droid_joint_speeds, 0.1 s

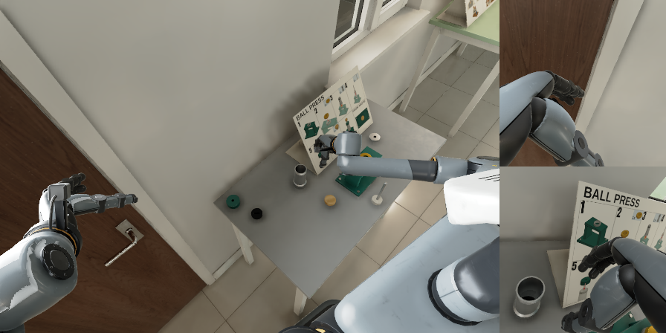R joints 13 54 -39 107 15 -64 88, 566 -283 193, 7 18 -98, 84 -53 -4, 66, tips 17 8 124, 27 89 125, 6 91 125, -13 40 66. L joints 71 135 -61 115 -50 42 -127, 493 344 682, 42 -62 -66, -81 -59 5, 96, tips 17 13 122, 29 -106 123, 6 -107 125, -18 -107 121. Torso joints 873. Camera 109 230 1102, 52 -24 -82, -55 -83 -10

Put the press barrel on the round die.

[0.70, -0.32, -0.62, -0.49, 0.05, 0.00, -0.65, 0.25, 0.000, 0.000, 0.000, 0.000, 0.000, 0.000, 0.000, 0.000, 0.000, 0.000, 0.000, 0.000, 0.00, 0.01, 0.00, 0.01, 0.00, 0.00, 0.00, 0.00, 0.000, 0.000, 0.000, 0.000, 0.000, 0.000, 0.000, 0.000, 0.000, 0.000, 0.000, 0.000, 0.001]
